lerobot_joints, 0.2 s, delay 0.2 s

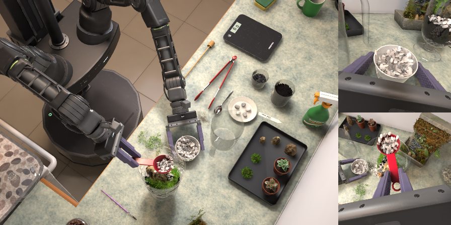R joints 6 12 5 73 -12 57 145, 651 -319 1214, 62 9 -78, 41 -88 23, 21. L joints -13 54 1 88 127 21 19, 723 -113 936, 65 -64 -40, -70 -72 0, 102. Torso joints 537. Camera 959 -575 2375, -24 35 -91, 83 56 -1
{"right_j1.pos": 6.3, "right_j2.pos": 11.6, "right_j3.pos": 4.6, "right_j4.pos": 72.6, "right_j5.pos": -12.3, "right_j6.pos": 56.9, "right_j7.pos": 144.7, "right_grip.pos": 19, "left_j1.pos": -13.2, "left_j2.pos": 53.7, "left_j3.pos": 0.9, "left_j4.pos": 88.2, "left_j5.pos": 127.4, "left_j6.pos": 20.9, "left_j7.pos": 19.1, "left_grip.pos": 93, "t1.pos": 536.7}

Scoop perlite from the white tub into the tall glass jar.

{"right_j1.pos": 10.9, "right_j2.pos": 11.4, "right_j3.pos": 6.4, "right_j4.pos": 73.6, "right_j5.pos": -9.4, "right_j6.pos": 51.0, "right_j7.pos": 117.9, "right_grip.pos": 0, "left_j1.pos": -13.2, "left_j2.pos": 53.4, "left_j3.pos": 0.8, "left_j4.pos": 88.7, "left_j5.pos": 127.5, "left_j6.pos": 21.1, "left_j7.pos": 19.0, "left_grip.pos": 98, "t1.pos": 536.7}
